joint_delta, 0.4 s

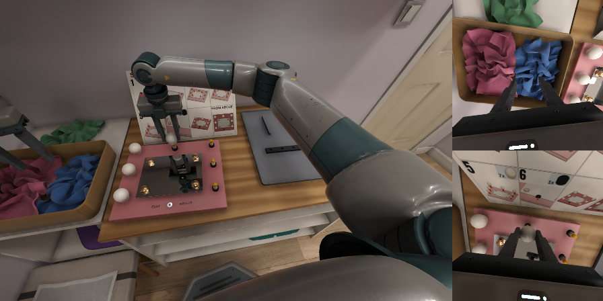R joints 86 10 -84 80 -95 94 -99, 649 21 98, 0 0 -100, -20 -98 0, 42. L joints 82 57 -71 96 87 -103 44, 611 413 155, 0 0 -100, 12 -99 0, 60. Torso joints 651. Base. Head -19 49. Camera 130 -23 572, 62 -21 -76, -33 -95 0

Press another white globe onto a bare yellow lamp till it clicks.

R493500496498494494498490 B500500500
